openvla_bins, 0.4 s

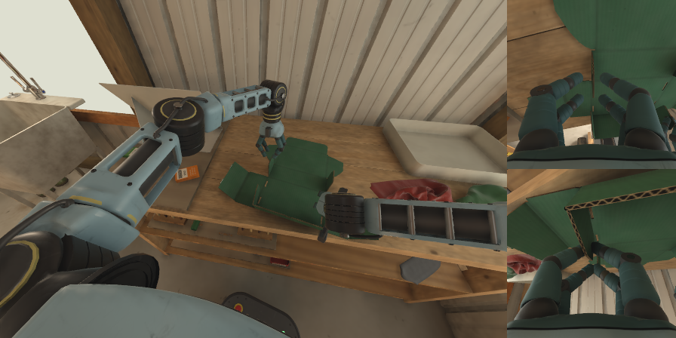R 240 112 526, 31 14 94, -86 -38 34, 0, tips 18 -7 130, 19 5 130, -19 8 129, -19 -2 129. L 68 -66 661, 5 76 65, 92 22 -31, 22, tips 19 19 131, 19 -19 131, -19 -20 131, -19 19 131. Base. Head 22 48. Camera 1397, 0 -67 -74

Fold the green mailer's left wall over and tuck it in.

128 128 128 128 128 128 0 128 128 128 127 128 128 128 128 128 128 128 128 128 141 139 128 127 127 40 128 127 128 128 129 128 128 129 128 128 129 128 128 128 128 128 128
